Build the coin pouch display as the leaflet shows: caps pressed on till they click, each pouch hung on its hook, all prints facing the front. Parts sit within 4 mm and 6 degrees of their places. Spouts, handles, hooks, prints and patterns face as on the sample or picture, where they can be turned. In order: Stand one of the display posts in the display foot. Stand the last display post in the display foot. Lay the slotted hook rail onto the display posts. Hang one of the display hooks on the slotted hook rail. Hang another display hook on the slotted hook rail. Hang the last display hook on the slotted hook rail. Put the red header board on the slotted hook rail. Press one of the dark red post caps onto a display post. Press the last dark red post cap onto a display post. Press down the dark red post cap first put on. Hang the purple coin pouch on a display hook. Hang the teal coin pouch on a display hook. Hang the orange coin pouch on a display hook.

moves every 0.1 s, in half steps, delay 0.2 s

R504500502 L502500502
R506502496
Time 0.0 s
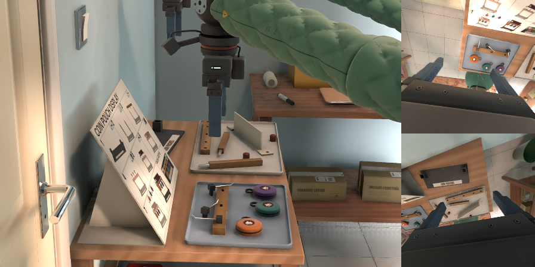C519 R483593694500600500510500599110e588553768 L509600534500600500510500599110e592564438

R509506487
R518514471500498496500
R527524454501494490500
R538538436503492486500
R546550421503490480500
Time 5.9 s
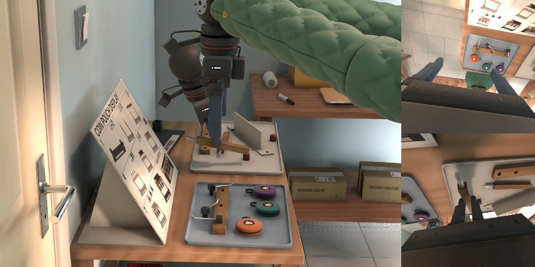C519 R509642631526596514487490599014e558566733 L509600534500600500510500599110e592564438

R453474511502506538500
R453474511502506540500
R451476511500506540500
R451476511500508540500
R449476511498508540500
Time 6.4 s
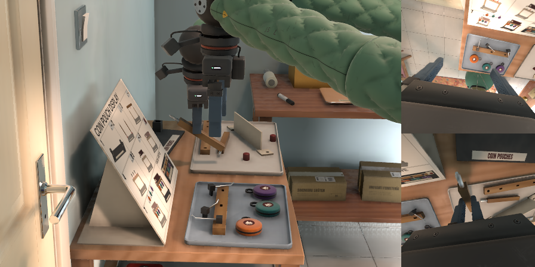C519 R497635633492599515498484599014e561559736 L509600534500600500510500599110e592564438

R451476511498506540500
R449478511498506540500e496500492
R449478511498506540500
R449478511496506538500
R449482511496506538500
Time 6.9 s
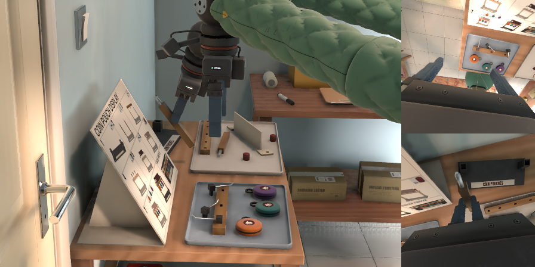C519 R483629636460590516509486599014e563554738 L509600534500600500510500599110e592564438

R449482513496506540500
R449484511496504540500
R451488513496504538500
R455496511496504534500
R462504508496502530500
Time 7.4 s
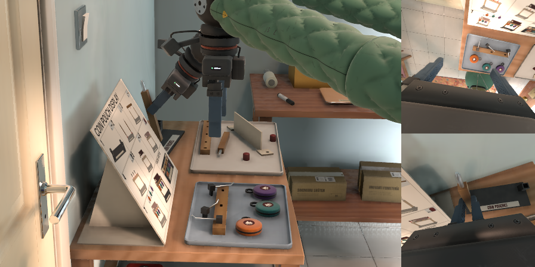C519 R469624638432572516517494598014e564556740 L509600534500600500510500599110e592564438

R474512505497500522500
R486520505499500512500
hold
R500504502498500502500
hold
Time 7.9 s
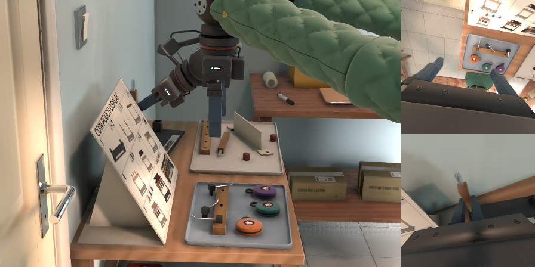C519 R461627640420558516519500598014e563561740 L509600534500600500510500599110e592564438

hold
hold
R504506500502502500500
R506512498
R506516498
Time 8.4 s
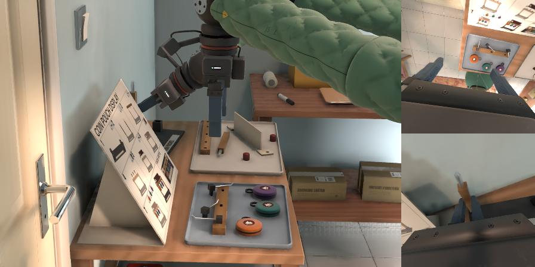C519 R461627640420557516520500598014e563562740 L509600534500600500510500599110e592564438

R504516502
R502520504
R502526502
R502536502
R502544502
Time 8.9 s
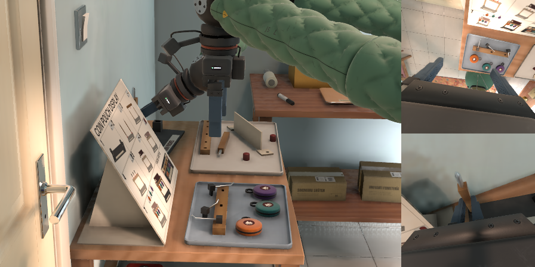C519 R461631640419556517520500598014e562564739 L509599534500600500510500599110e592564438

R500548502
R500544502
R500532502
hold
hold
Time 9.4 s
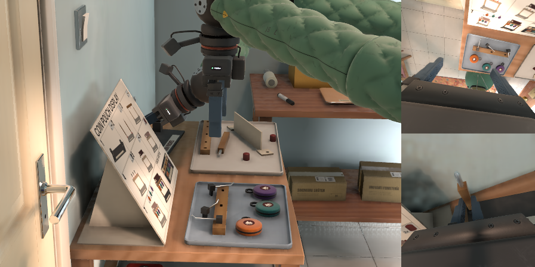C519 R461637640418555517520500598014e561568739 L509600534500600500510500599110e592564438

hold
R502514504
R500504504498500494513
R500502504
R502502502
hold
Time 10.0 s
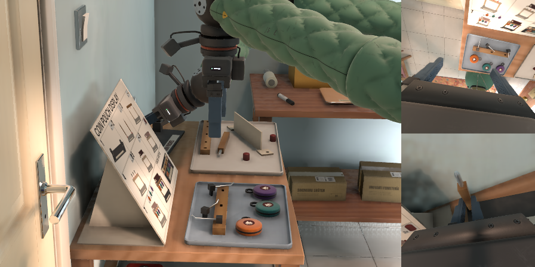C519 R461637640419556517520500598014e561567739 L509600534500600500510500599110e592564439

hold
hold
hold
hold
R510494499
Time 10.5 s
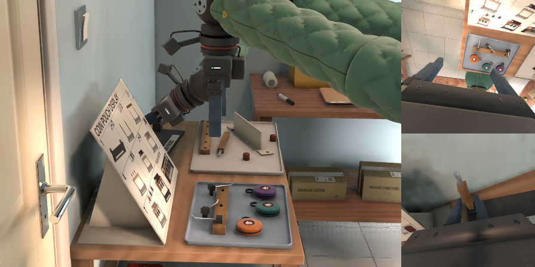C519 R461637640420557517520500598027e561567739 L509600534500600500510500599110e592564438

R520486499
R536474496e498494494
R548470493500502498500
R552470493496508494500
R550478499489514491500
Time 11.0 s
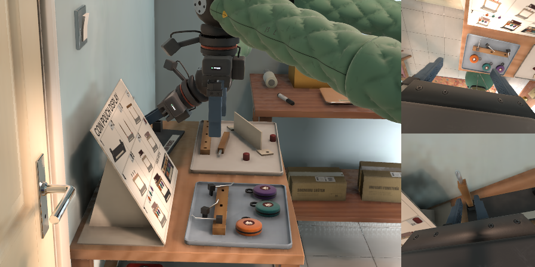C519 R467633639420557517521500598027e563564740 L509600534500600500510500599110e592564438

R546488507485522487500
R545496512483528485500
R545500516481532483500
R545502518483532485500
R545504522485532485500
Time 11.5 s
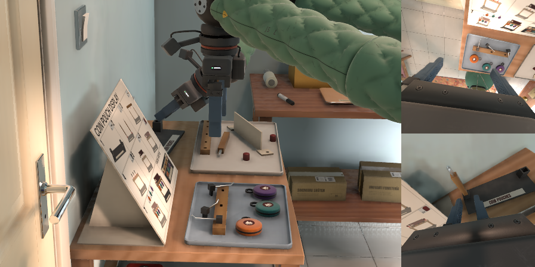C519 R479630640431568524540509591027e564563742 L509600534500600500510500599110e592564438

R543506524485534485504
R543508524487536487500
R543510524489536487500
R541512524489536489500
R541512526491536488500
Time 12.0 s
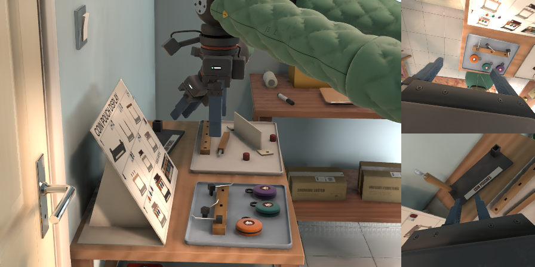C519 R490631645449579533567512573031e564566744 L509600534500600500510500599110e592564438

R542514528493538488500
R541512526495538490500
R541516526497538490500e491508488
R540516526498538492500e493480484
R538514526500540492500e495456480
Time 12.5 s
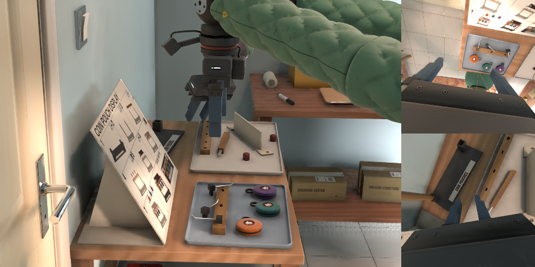C519 R500635652469585542588509547031e565569745 L509600534500600500510500599110e592564438

R540516526502538492500e493464476
R538518526504538494500e490468472
R538520526504540494500e491476476
R536520526506540496500e488472469
R534524526508538496500e486486471
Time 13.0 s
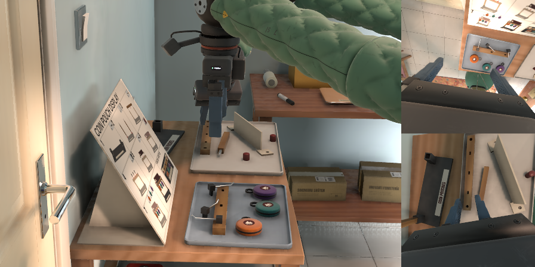C519 R509639658490586550599503514031e566556742 L509600533500600500510500599110e592564438

R527522521508532496500e483508475
R525524517508528496500
R519522511506520498500
R513520509504512500500
R506512506502506500500
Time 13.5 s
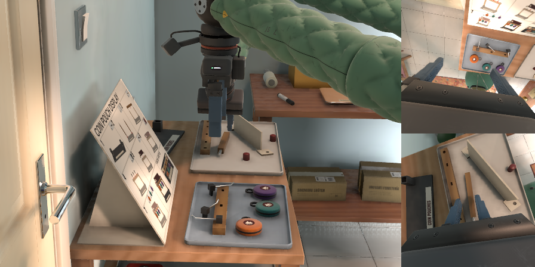C519 R516645663508582556599500487031e564554739 L509600534500600500510500599110e592564438

hold
hold
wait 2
R502508500
R502516500
R502530500
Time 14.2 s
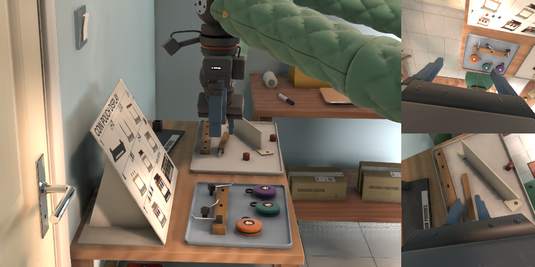C519 R516647663509582557599500484031e564556739 L509600534500600500510500599110e592564438

R502536502
R502536502
R502526500498500502500
R502514500
hold
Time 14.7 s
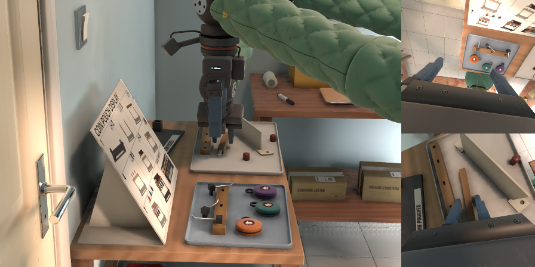C519 R516654663509582557599500484031e562560739 L509600534500600500510500599110e592564438

hold
R502500500500500500468
hold
hold
hold
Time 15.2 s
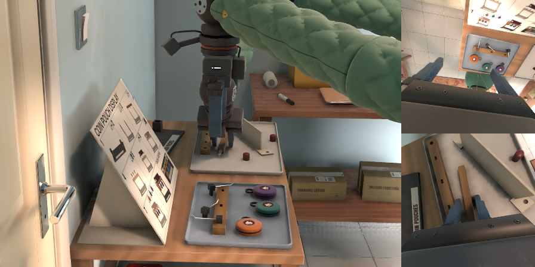C519 R516656663509582556599500484028e562561739 L509600533500600500510500599110e592564438

hold
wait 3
R502490502
R502478502
R498466504494500502500
R492460506486500503500
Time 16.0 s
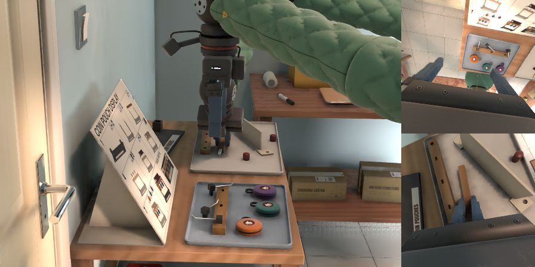C519 R516654663509582556599500484014e563559739 L509600534500600500510500599110e592564438

R485456513474500505500e524500539
R477456515466500506500
R471460520462502506500
R469466522462502506500
R467468524462500508500
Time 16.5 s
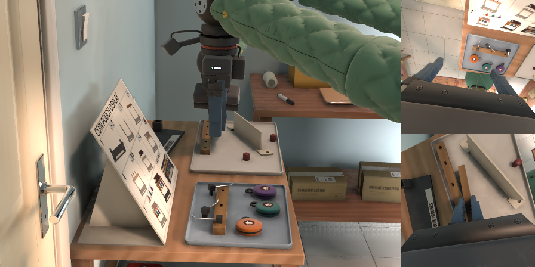C519 R511643666505593536599501484014e572557752 L509600534500600500510500599110e592564438

R463468524460500508500
R463468524460500508500
R463470524460500506500
R463470526460502506500
R462472528460502508500e524540531
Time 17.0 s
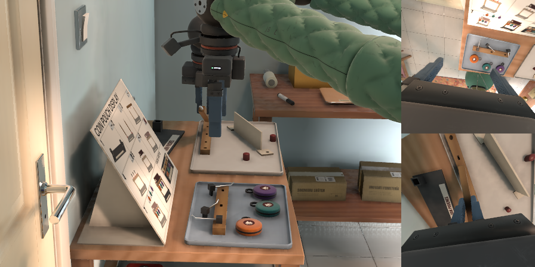C519 R502635672499600503599502483014e584564768 L509600534500600500510500599110e592564438

R461474526462500508500e519538525
R461474526462500506500
R460474528460502506500
R460476530460502506500
R460478532460500508500
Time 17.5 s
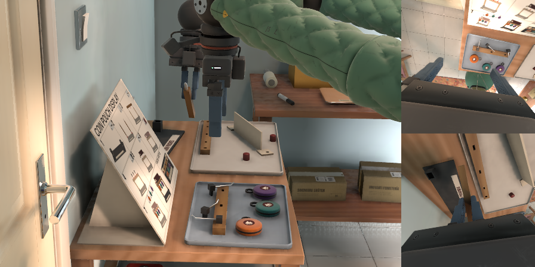C519 R491628679493595469598501481014e594572778 L509600534500600500510500599110e592564438

R460478530460500508500
R458482532460502506500
R458484530460502506500
R458490530462500506500
R460496532462500506500e485558489
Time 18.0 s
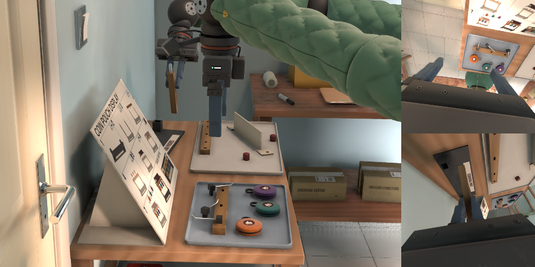C519 R480623687487578439598500480014e600583783 L509600534500600500510500599110e592564438

R467510526466500506500e481558485
R475520521470502506500e483560485
R485526511480500505500e479552481
R494526506490500503500e477534481
R500516500e477522481
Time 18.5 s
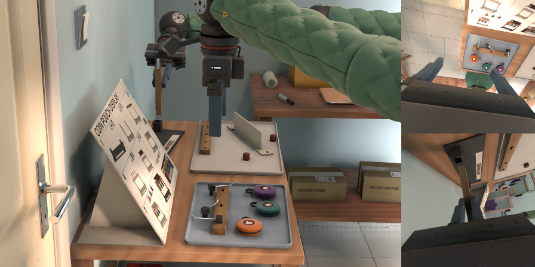C519 R472626693484558420598500480014e601595783 L509599534500600500510500599110e592564438

R502506500
hold
hold
hold
hold
hold
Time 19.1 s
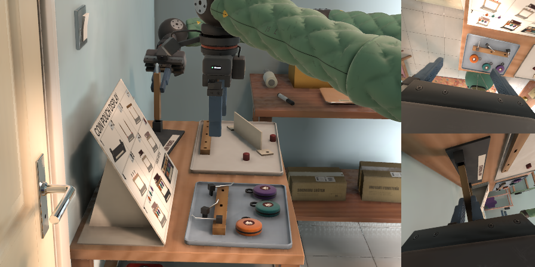C519 R472628693484557420598500480014e601596783 L509600534500600500510500599110e592564438

hold
R502498498
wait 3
R502504502
R502510504
R502514504
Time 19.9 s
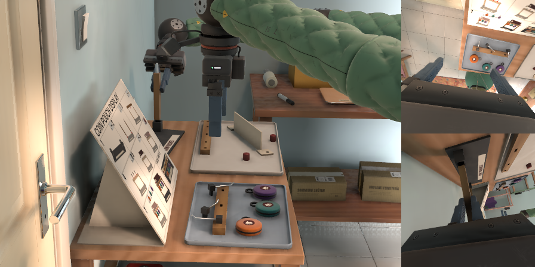C519 R471628693484557420598500480014e601596783 L509600534500600500510500599110e592564438

R502514502
R502520500
R504528500
R502538500
R502544498
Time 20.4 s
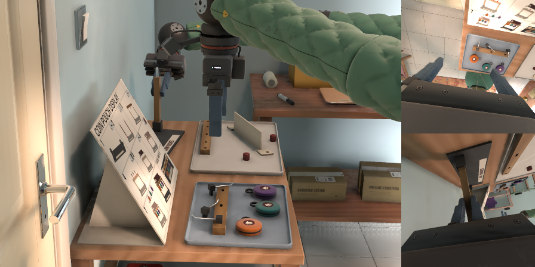C519 R472631693483557419598500480014e602598783 L509599534500600500510500599110e592564438

R502544498
R502536498
R502526500
hold
hold
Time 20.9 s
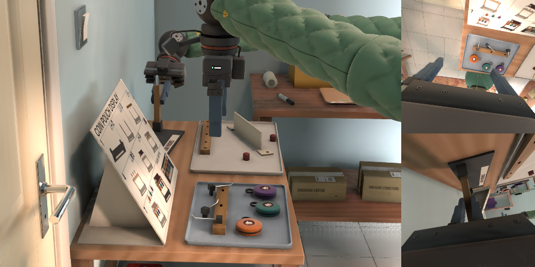C519 R472636694483556419598500480015e601601783 L509599534500600500510500599110e592564438

hold
R504514498
R504504498504502498513
R504502498
hold
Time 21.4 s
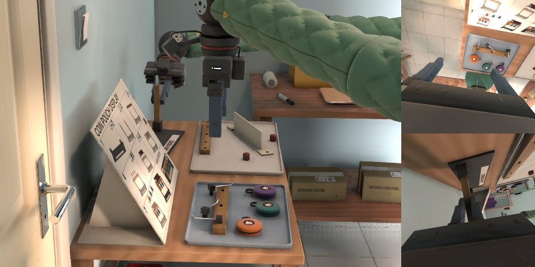C519 R471636693483556419598500480014e601601783 L509600534500600500510500599110e592564438

R504496500
hold
hold
hold
hold
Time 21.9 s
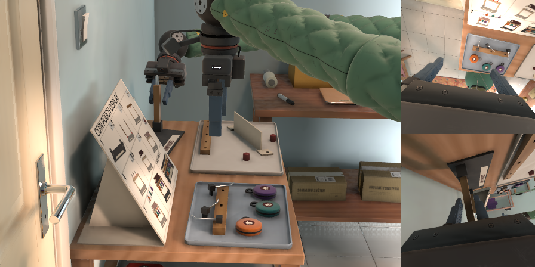C519 R472636693483557420598500479027e602600783 L509599534500600500510500599110e592564438

R502494508
R505486518
R508474534
R512468543e492490496
R516468543504498500500e496484498
R522478531510498499500e494490496
